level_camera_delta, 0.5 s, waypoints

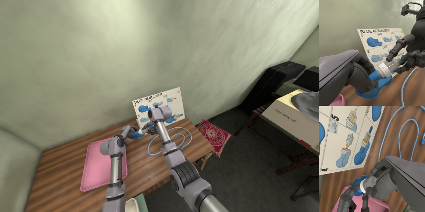R -97 640 421, -88 48 -9, 46 88 12, 27, tips 13 26 124, 22 66 125, 5 69 125, -12 43 56, -28 40 51. L -164 667 410, 53 79 31, 12 29 -95, 21, tips 15 -29 123, 22 -65 125, 5 -65 125, -12 -43 56, -28 -40 51. Base. Head -13 44. Camera 786, 0 70 72, 100 0 0

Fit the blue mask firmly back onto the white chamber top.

R500500500500500500485t507543480i498478492m500479491r500500500l500500500 L501499500500500501484t505464484i498521492m500519491r500500500l500500500 B500500500 E500500
